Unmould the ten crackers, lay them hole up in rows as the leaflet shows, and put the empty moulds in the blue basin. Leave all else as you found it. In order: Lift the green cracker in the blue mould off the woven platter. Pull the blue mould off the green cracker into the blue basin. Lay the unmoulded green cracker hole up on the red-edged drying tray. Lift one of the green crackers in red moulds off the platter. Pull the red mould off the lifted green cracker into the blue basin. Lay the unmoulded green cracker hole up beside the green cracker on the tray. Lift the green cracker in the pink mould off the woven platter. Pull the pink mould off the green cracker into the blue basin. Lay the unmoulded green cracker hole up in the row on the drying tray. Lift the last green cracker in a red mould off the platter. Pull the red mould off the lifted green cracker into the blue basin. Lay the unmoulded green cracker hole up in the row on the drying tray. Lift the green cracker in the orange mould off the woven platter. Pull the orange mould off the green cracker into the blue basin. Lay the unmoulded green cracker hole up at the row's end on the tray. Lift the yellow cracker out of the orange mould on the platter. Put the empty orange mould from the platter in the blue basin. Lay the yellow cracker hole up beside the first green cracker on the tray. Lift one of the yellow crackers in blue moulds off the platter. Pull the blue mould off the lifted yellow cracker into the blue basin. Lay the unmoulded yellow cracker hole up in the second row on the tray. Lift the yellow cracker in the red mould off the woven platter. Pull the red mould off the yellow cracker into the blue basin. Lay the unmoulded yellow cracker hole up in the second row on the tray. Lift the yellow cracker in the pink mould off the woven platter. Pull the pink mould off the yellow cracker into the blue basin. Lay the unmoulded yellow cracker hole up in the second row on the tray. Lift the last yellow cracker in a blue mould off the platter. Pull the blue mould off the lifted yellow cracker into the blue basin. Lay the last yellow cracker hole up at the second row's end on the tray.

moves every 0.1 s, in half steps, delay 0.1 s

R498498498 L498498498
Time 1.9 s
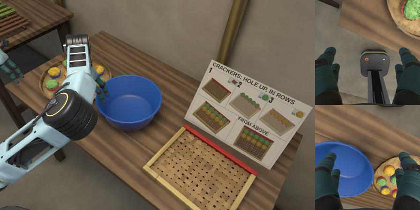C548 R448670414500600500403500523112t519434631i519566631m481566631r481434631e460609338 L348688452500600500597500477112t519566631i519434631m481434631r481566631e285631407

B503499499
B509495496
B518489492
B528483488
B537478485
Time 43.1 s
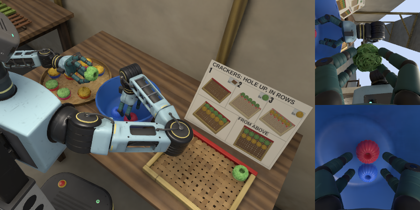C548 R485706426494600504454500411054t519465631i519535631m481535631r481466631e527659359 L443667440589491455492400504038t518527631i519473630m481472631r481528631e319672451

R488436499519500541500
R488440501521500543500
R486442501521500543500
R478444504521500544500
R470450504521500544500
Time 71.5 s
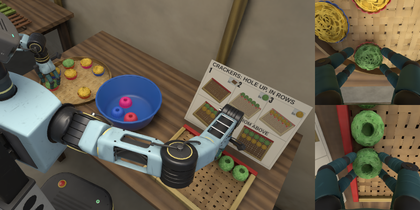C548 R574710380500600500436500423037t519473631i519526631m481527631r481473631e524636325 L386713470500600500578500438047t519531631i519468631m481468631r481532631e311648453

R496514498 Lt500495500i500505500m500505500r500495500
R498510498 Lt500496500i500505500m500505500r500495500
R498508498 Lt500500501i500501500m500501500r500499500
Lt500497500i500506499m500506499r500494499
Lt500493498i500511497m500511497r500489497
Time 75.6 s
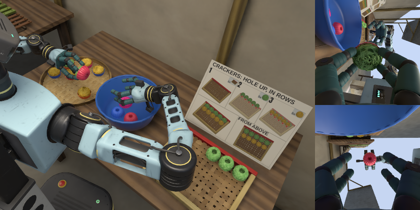C548 R475672424417533545452498412057t519463631i519536631m481536631r481464631e524639325 L433669445587517453514401490038t519526631i519472631m481473631r481527631e311657451

R397468544520496531500 L548492472480496469500
R418474534516498525500 L539496479484496475500
R449484520 L521498486
L509498491
R490496503
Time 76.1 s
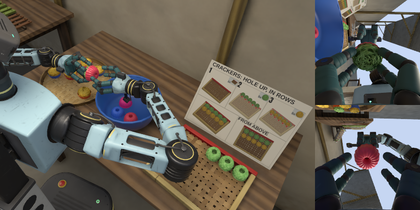C548 R456666433411510545455500411057t519463631i519536631m481536631r481464631e527652336 L443667440589492454493400504038t519526631i519472631m481473631r481527631e319669452

R496498500
hold
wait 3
R500500498
R500502498
hold
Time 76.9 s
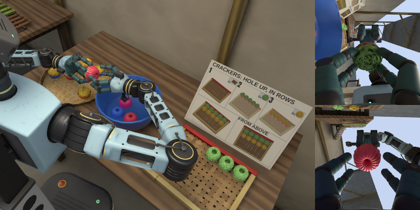C548 R454665434411509545454500411057t519463631i519536631m481536631r481464631e527653336 L443667439589491455492400504038t519526631i519472631m481473631r481527631e319669452

hold
hold
R477502508t500505500i500495500m500495500r500505500
R459502517
R459502517t500505500i500495500m500495500r500505500
Rt500505500i500495500m500495500r500505500 Lm501513496r501489498
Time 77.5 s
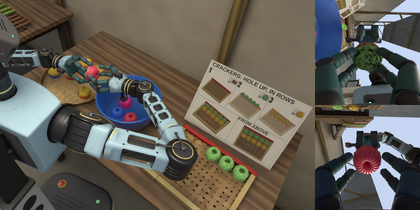C548 R451666436411509545455500411049t519467631i519533631m481533631r481467631e527656340 L443667439589492455493400504038t519526631i519472631m481473631r481527631e319669452

Rt499500500i500495500m500495500r500505500
Rt500501500i500499500m500499500r500502500
Rt500505499i500494499m500494499r500507499
Rt500509499i500489498m500489498r500512498
Rt500510498i500487497m500486497r500515497
Ri500487497r500514497
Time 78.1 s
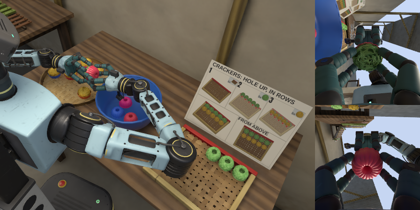C548 R449666436411509546454500411045t519469631i519530631m481530631r481470631e527656341 L443667440589491455492400504038t519527631i519472631m481473631r481527631e319669452

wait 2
R500498496
R506498494
R521498486
R535498479500500496500
R541504479493500486500 Lt500495499i501508498m501508498r501493499
R535512483488498477500 Li501508498m501508498r501493499
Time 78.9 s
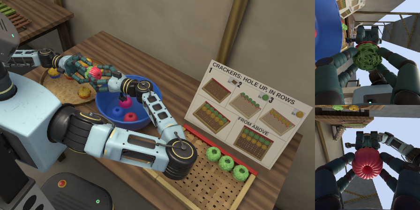C548 R453666434412510546454500411044t519469630i519530631m481530631r481470631e527654338 L443667439589491455492400504038t519527631i519473631m481473631r481527631e319669452

R525518490483498467500 Li501508498m501508498r501493499
R518524497481498463500
R512526499481500459500
R510528501479500457500
R510526501479500457500
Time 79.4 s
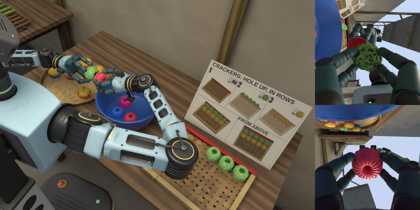C548 R458671433417536542455500411044t519469630i519530631m481530631r481470631e527650337 L443667439589492455493400504038t519527631i519472631m481473631r481527631e319669452

R512526501479502457500
R510526501479502457500e505500542
R510528501479502457500
R510528501479500457500
R510528501479500457500
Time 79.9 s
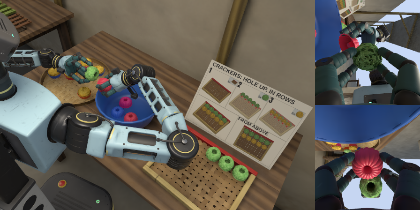C548 R461679433434568533455499411044t519469630i519530631m481530631r481470631e529651346 L443667439589492455492400504038t519527631i519472631m481473631r481527631e319669452

R508528501481500457500
R508528501481500457500
R508528501481500457500
R508528501479500457500
R508528501479500457500
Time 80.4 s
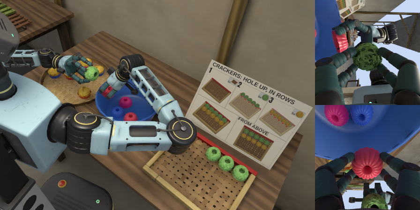C548 R464685433456587522455500411044t519469630i519530631m481530631r481470631e528652356 L443667439589492455493400504038t519527631i519472631m481473631r481527631e319669452

R508530501479500457500
R510542501479500457500
R512558503481500457500
R516584503481500459500
R518604503483500463500
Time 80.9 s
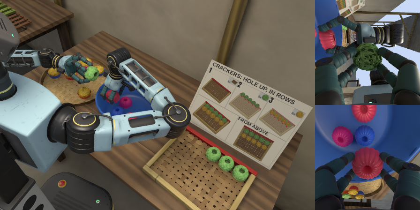C548 R467696434487599506454500411044t519469630i519530631m481530631r481470631e524653374 L443667439589491455492400504038t519527631i519472631m481473631r481527631e319669452

R514606499488500473500
R508592497493500483500
R504564498
R502538498
R500516498
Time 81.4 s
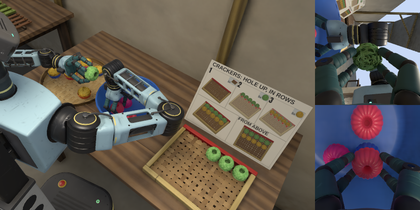C548 R470713434500600500455500411044t519469630i519530631m481530631r481470631e522659378 L443667439589492455492400504038t519527631i519472631m481473631r481527631e319669452

R500506498 Li501508499m501508499r501493499
Li501508499m501508499r501493499
Li501508498m501508498r501492498
Li501508498m501508498r501493498
Li501508498m501508498r501493498
Rt500504500i500493499m500493499r500507499 Li501508498m501508498r501493498
R500498498t500501500i500501500m500501500r500501500 Li501508499m501508498r501493499
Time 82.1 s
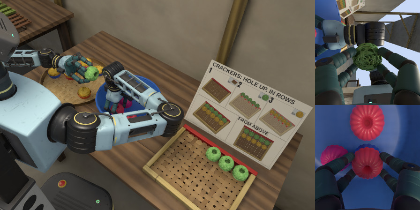C548 R470714434500600500455500411044t519469631i519530631m481530631r481470631e521659378 L443667439589491455492400504038t519527631i519472631m481473631r481527631e319669452

R500490498t500498500i500502500m500502500r500498500 Li501508499m501508498r501493499
R500480498t500496500i500504500m500504500r500496500e502484504 Li501508498m501508498r501493499
R498462498502500504500e504482500 Lt499495499i501508498m501508498r501493499
R498444498505500512500e511474487 Li501508498m501508498r501493499
R496432496512500521500i500502500r500498500e518480467 Li501508498m501508498r501493498
R494434494517500533500i500502500m500501500r500498500e524484444 Li501508498m501508498r501493498
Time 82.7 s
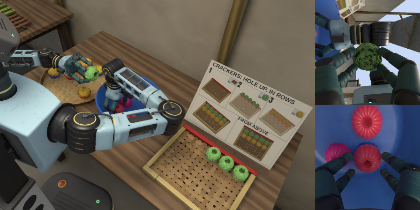C548 R469708434496600502454500411052t519465631i519534631m481534631r481466631e523656375 L443667440589491455492400504038t519527631i519472631m481473631r481527631e319669452

R494440494521500541500 Li501508499m501508499r501493499
R494444494521500544500 Li501508499m501508498r501493499
R494446496523500544500 Li501508499m501508498r501493499
R492446495521500544500 Li501508498m501509498r501493499
R490448495523500544500t499499500 Li501508498m501509498r501493499
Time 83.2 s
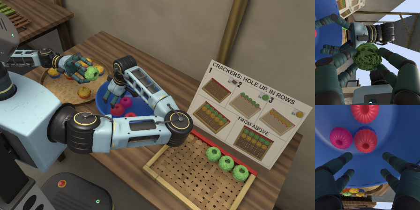C548 R468696434471595515454500411054t519465631i519535631m481535631r481465631e527654363 L443667439589491455492400504038t518527631i519472631m481473631r481527631e319669452

R488448495524500546500 Li501508498m501508498r501493499
R486450495524500546500 Li501508498m501508498r501493498
R486450495524500546500 Li501508498m501508498r501493498
R484450495522500546500 Li501508498m501508498r501493498
R482450495522500546500 Li501508499m501508499r501493499
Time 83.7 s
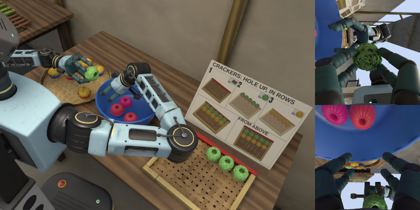C548 R465685433443577530454500411055t518464631i519535631m481535631r481465631e529652348 L443667439589491455492400504038t518527631i519472631m481473631r481527631e319669452

R481450493524500546500 Li501508499m501508498r501493499
R481452493524500546500 Li501508499m501509498r501493499
R482452495524500546500 Li501508498m501509498r501493499
R482452495524500546500 Li501508498m501509498r501493499
R482454497524500546500 Li501508498m501508498r501493499
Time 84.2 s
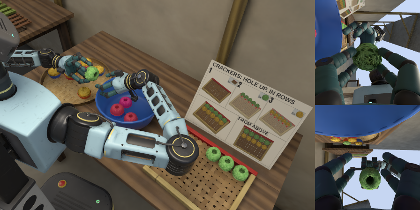C548 R460674432422548540455500411055t518464631i519535631m481535631r481465631e528649338 L443667439589492455492400504038t518527631i519472631m481473631r481527631e319669452

R478458500524500546500 Li501508498m501508498r501493498
R476470504521500541500 Li501508498m501508498r501493498
R474484506517500535500 Li501508499m501508499r501493499
R480494506512500523500 Li501508499m501508498r501493499
R486498503507500514500 Li501508499m501509498r501493499
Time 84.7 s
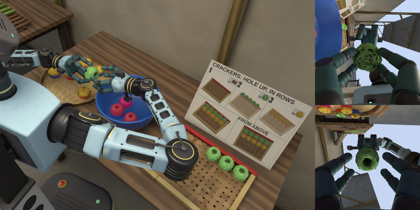C548 R456666433412515545455500411055t518464631i519535631m481535631r481465631e527650336 L443667439589492455493400504038t518527631i519472631m481473631r481527631e319669452

Li501508498m501509498r501493499
Li501508498m501509498r501493499
Li501508498m501508498r501493499
Li501508498m501508498r501493498
R496500500t500505500i500495500m500495500r500505500 Li501508498m501508498r501493498
R479502510 Li501508498m501508498r501493498
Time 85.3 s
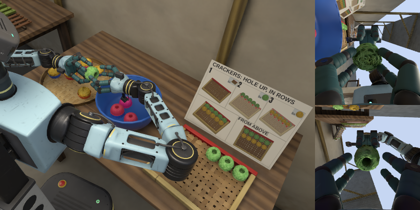C548 R454666434411509545454500411055t518464631i519535631m481535631r481465631e527652336 L443667439589492455493400504038t518527631i519472631m481473631r481527631e319669452

R461502517t500505500i500495500m500495500r500505500 Li501508499m501508498r501493499
R463502517t500505500i500495500m500495500r500505500 Li501508499m501508498r501493499
R477500510t500505500i500495500m500495500r500505500 Li501508499m501508498r501493499
Rt501500500i500495500m500495500r500506500 Li501508499m501508499r501493499
Rt500499500i500495500m500501500r500506500 Li501508499m501508499r501493499
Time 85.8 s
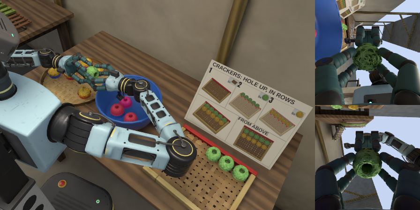C548 R449666437411509545455500411041t518471631i519529631m481528631r481471631e527656341 L443667440589491455492400504038t518527631i519472631m481473631r481527631e319669452

Rt500503500i500496499m500497499r500504499 Lt500494498i501509498m501510498r501491498
Rt500507499i500492498m500492498r500509497 Lt500493498i501511497m501511497r501490498
Rt500510498i500487497m500486497r500514496 Lt500492498i501512497m501513497r501489498
Li501512497m501513497r501489497
Ri500487496 Li501512497m501512497r501489497
Li501512497m501512497r501489497
Lt500496499i501506499m501506499r501494499
L498500500t500501500i500500501m500501500r500500501
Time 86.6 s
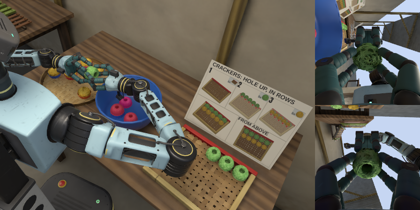C548 R449666437411509545454500411037t519473631i519526631m481526631r481473631e527656341 L443667439589492455492400504038t519527630i519473631m481473631r481527631e319669452

R504500494 L490500503t500502500i500498500m500498500r500502500
R515500489498500498500 L481500508502500502500t500504500i500496500m500496500r500504500
R539504479495502490500 L463502519507500510500t500510501i500490500m500489500r500511500
R568512467489502481500t500505499i500492498m500493498r500509498 L448504530514502521500t500511501i500489500m500489500r500511500
R593518459484504473500 L439510545520504531500t500508500i500492500
R607524452479504467500t500506499i500490498m500491498r500510498 L442516557523504538500
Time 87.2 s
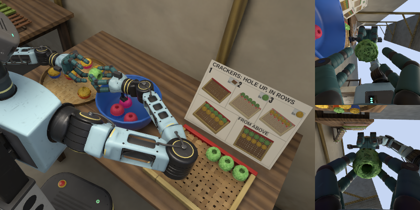C548 R455667434412514546454500411038t519473631i519526631m481526631r481473631e527651336 L438667442589497454497400501056t519536631i519464631m481464631r481536631e315665451

R615526451477504464500t499507499i500489498m500489498r500512497 L449524568525504540500
R617528451475504464500t499508498i500487497m500488497r500513496 L453526574525504542500
R619530451475504462500e483464457 L456528576527504542500
R619530451475504462500r501513497e483472467 L457528573527504542500
R619530451475506462500 L457528573527504542500
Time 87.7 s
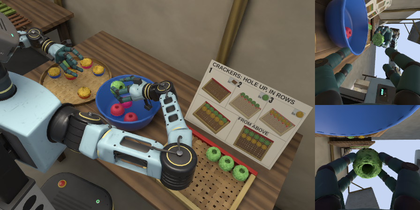C548 R478673424421542544450497413037t519473630i519527631m481526631r481474631e524639324 L427673456584530454525405483063t519540631i519460631m481460631r481540631e311654451

R617530451475506462500 L457528573527506542500
R617530451475506462500 L457528573527506544500
R617530451473504462500 L457530573527504544500
R617528451473504462500 L459530573527504542500
R617530451473504462500 L459530573527504542500
